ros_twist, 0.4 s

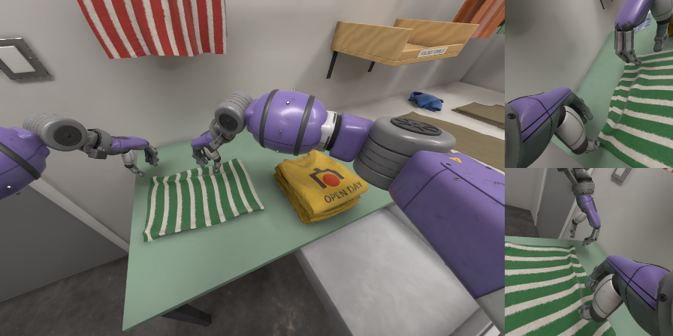R 560 132 887, 0 0 -100, 50 86 0, 35, tips 15 22 124, 21 72 125, 4 72 125, -13 72 122. L 571 336 870, 1 -1 -100, -93 37 -2, 35, tips 15 -22 124, 21 -72 125, 4 -72 125, -12 -73 122. Base. Head 0 45. Camera 186 0 1249, 71 0 -71, 0 -100 0

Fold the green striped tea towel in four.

right_twist: {linear: {x: -0.134, y: 0.090, z: 0.001}, angular: {x: -0.01, y: 0.00, z: 0.56}}
right_gripper: {position: 0.035}
right_thumb: {thumb_x: 0.000, thumb_y: 0.000, thumb_z: 0.000}
right_index: {index_x: 0.000, index_y: 0.000, index_z: 0.000}
right_middle: {middle_x: 0.000, middle_y: 0.000, middle_z: 0.000}
right_ring: {ring_x: 0.000, ring_y: 0.000, ring_z: 0.000}
left_twist: {linear: {x: -0.015, y: 0.000, z: 0.001}, angular: {x: -0.03, y: -0.03, z: -0.60}}
left_gripper: {position: 0.036}
left_thumb: {thumb_x: 0.000, thumb_y: 0.000, thumb_z: 0.000}
left_index: {index_x: 0.000, index_y: 0.000, index_z: 0.000}
left_middle: {middle_x: 0.000, middle_y: 0.000, middle_z: 0.000}
left_ring: {ring_x: 0.000, ring_y: 0.000, ring_z: 0.000}
cmd_vel: {linear: {x: 0.000, y: 0.000}, angular: {z: 0.000}}
head: {pan: 0.00, tilt: 0.00}
